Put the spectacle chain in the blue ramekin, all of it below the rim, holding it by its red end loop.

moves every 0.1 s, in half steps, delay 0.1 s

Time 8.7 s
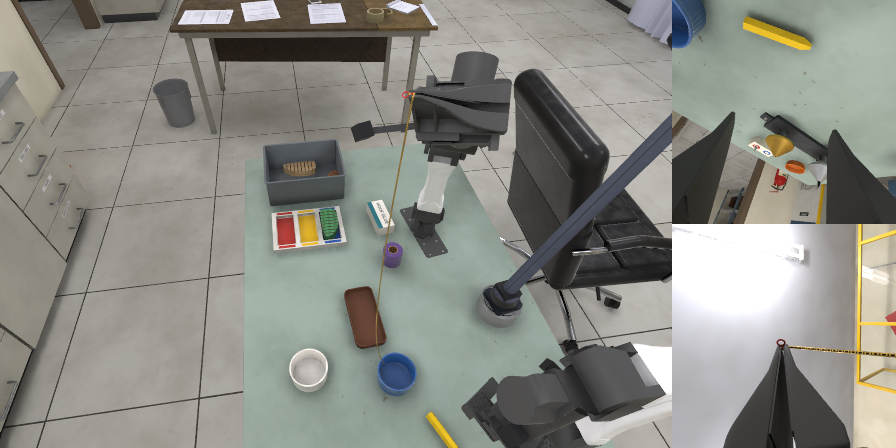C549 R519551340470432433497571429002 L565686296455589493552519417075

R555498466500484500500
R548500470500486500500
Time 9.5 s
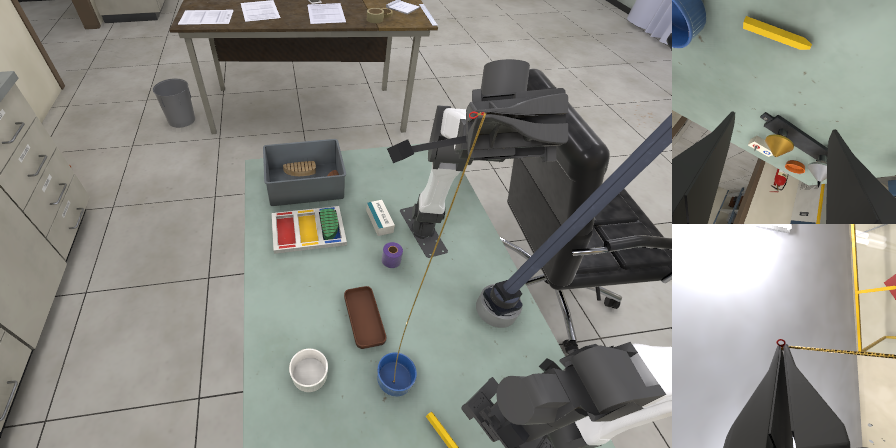C549 R533551332480431430507570429002 L565686296455589493552519417075

R501502498
hold
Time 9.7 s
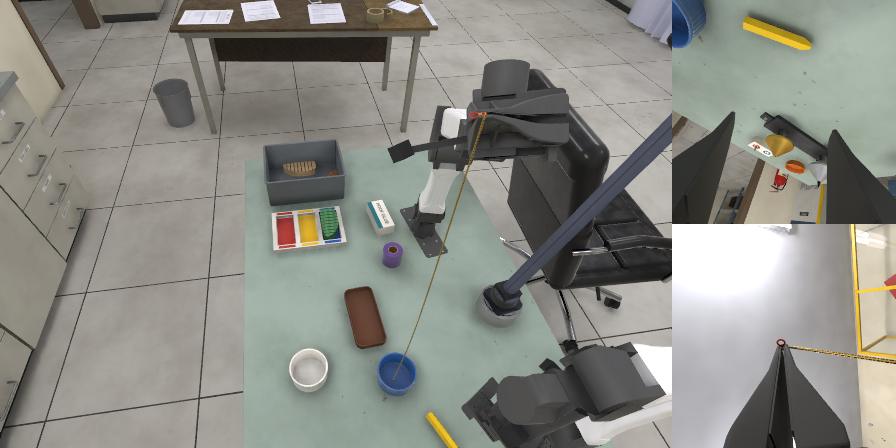C549 R534551332480431430507570429002 L565686296455589493552519417075

hold
R501500498
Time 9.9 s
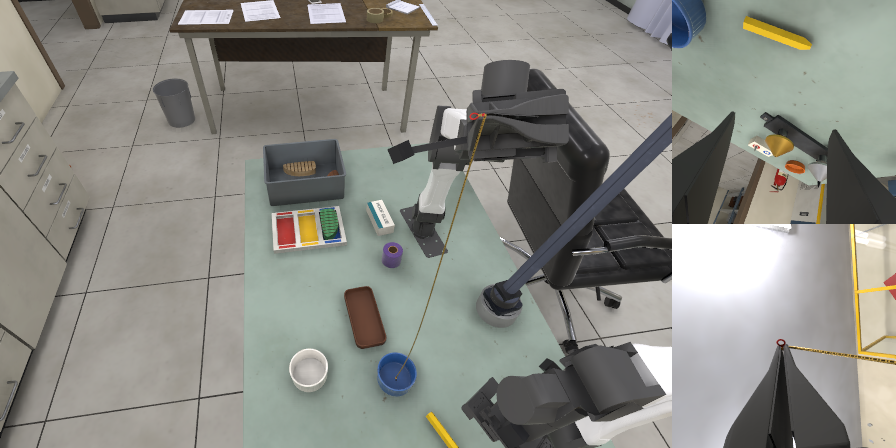C549 R534551332480432430507570429002 L565686296455589493552519417075

hold
hold
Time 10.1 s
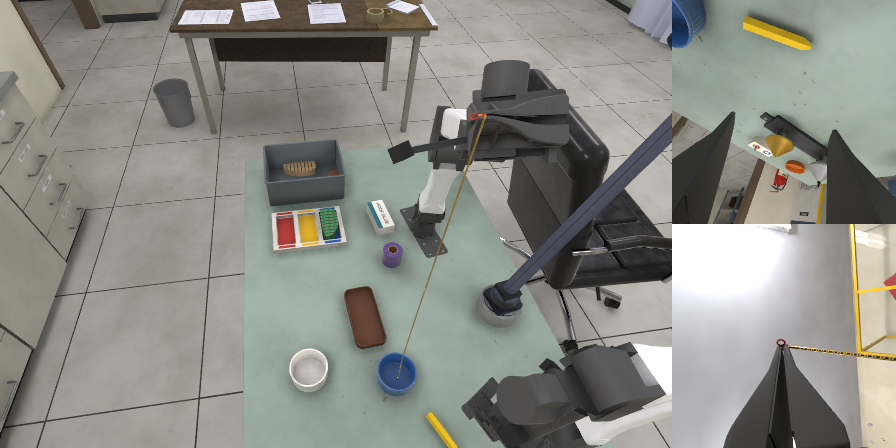C549 R534551332480432430507570429002 L565686296455589493552519417075

hold
hold
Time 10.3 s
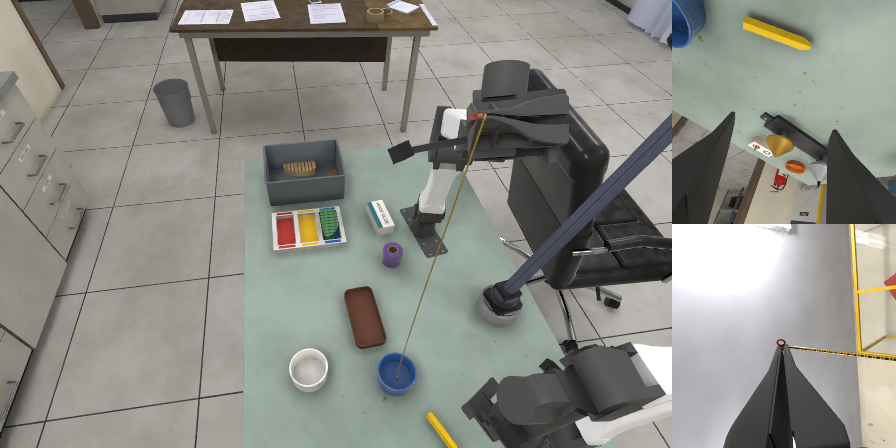C549 R534551332480432430507570429002 L565686296455589493552519417075

hold
hold
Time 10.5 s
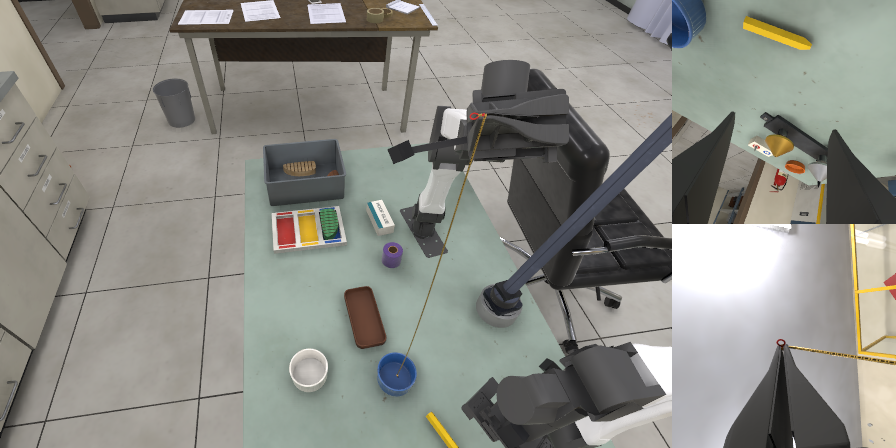C549 R534551332480432430507570429002 L565686296455589493552519417075

hold
hold
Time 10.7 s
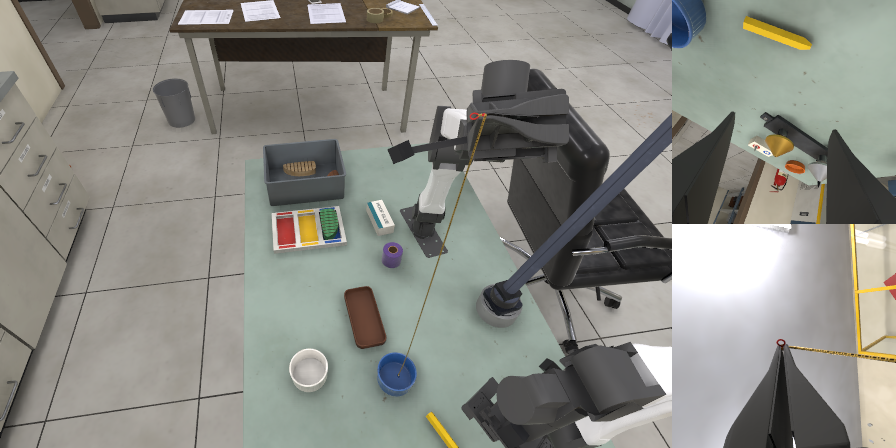C549 R534551332480432430507570429002 L565686296455589493552519417075

hold
hold
